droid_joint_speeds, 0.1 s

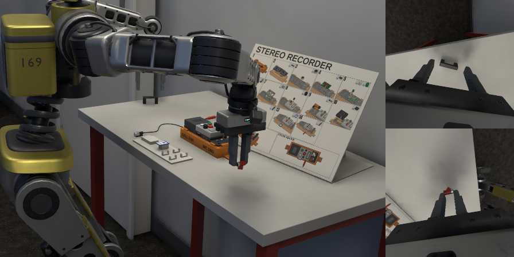R joints 103 57 -118 117 -91 72 -43, 386 -242 76, 0 0 -100, -98 -18 0, 21. L joints 97 85 -112 97 -91 75 -88, 369 482 58, -1 0 -100, 99 -16 -1, 72. Torso joints 390. Base. Camera -181 -1461 615, 32 89 -33, 94 -33 4

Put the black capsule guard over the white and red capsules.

[-0.02, -0.22, 0.09, -0.03, 0.05, 0.03, -0.51, 0.89, 0.00, 0.00, 0.00, -0.01, 0.00, 0.00, -0.01, 0.35, -0.002, 0.000, 0.000, 0.00]
